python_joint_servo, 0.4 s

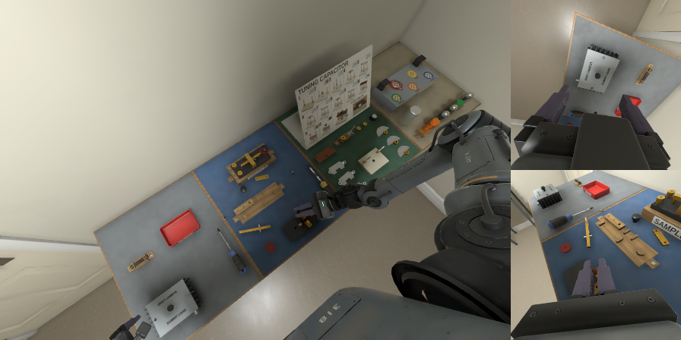R joints 33 64 -119 92 28 20 -141, 238 -266 86, 35 73 -58, 90 -43 0, 12. L joints -33 -3 8 134 55 -100 35, 221 325 219, 11 -9 -99, 99 14 10, 94. Torso joints 651. Base. Head -36 69. Camera 205 -33 956, 29 -22 -93, -59 -81 0
right.servo_j([0.575, 1.123, -2.083, 1.599, 0.481, 0.349, -2.456])
right.gripper.move(0.012)
left.servo_j([-0.573, -0.050, 0.141, 2.342, 0.965, -1.739, 0.607])
left.gripper.move(0.094)
torso.move(0.651)
base.move(0.000, 0.000, 0.000)
head.move(-0.635, 1.198)

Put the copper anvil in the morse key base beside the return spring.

right.servo_j([0.734, 1.038, -2.196, 1.547, 0.211, 0.501, -2.681])
right.gripper.move(0.000)
head.move(-0.633, 1.198)
